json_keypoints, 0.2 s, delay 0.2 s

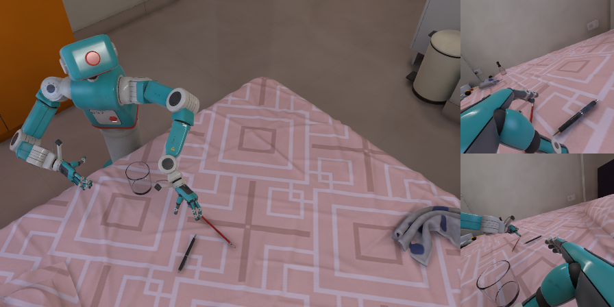R 394 24 145, -38 86 -35, 91 40 1, 63, tips 10 -25 70, 14 87 70, 2 88 71, -9 88 68, -20 83 54. L 525 341 98, 58 -5 -81, -36 -91 -20, 63, tips 10 8 81, 16 -70 82, 4 -69 82, -6 -26 44, -14 -26 39. Camera 1233 499 1181, -66 -2 -75, -3 100 -1
{"right": {"points": [439.3, -78.8, 187.1, 356.1, 7.3, 144.6, 432.4, 40.9, 145.2], "thumb": [9.9, -24.9, 70.1], "index": [14.1, 87.1, 70.0], "middle": [2.4, 88.1, 70.8], "ring": [-8.5, 87.7, 68.0], "little": [-20.4, 82.9, 54.4]}, "left": {"points": [456.1, 347.0, 195.9, 510.4, 302.6, 90.0, 540.5, 378.6, 106.4], "thumb": [10.1, 7.6, 81.2], "index": [16.2, -70.0, 82.0], "middle": [3.8, -69.4, 82.3], "ring": [-6.4, -26.3, 44.0], "little": [-13.7, -25.9, 39.4]}}

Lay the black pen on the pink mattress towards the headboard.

{"right": {"points": [439.5, -78.7, 186.9, 356.3, 7.4, 144.4, 432.6, 41.1, 145.0], "thumb": [10.3, -24.9, 69.6], "index": [14.1, 87.6, 70.2], "middle": [2.4, 87.7, 71.0], "ring": [-8.5, 87.6, 68.5], "little": [-20.5, 83.2, 54.3]}, "left": {"points": [440.3, 337.5, 223.0, 494.5, 293.0, 117.1, 524.6, 368.9, 133.3], "thumb": [10.1, 7.9, 81.1], "index": [16.1, -70.7, 81.8], "ring": [-6.4, -26.4, 43.7], "little": [-13.5, -25.9, 39.4]}}
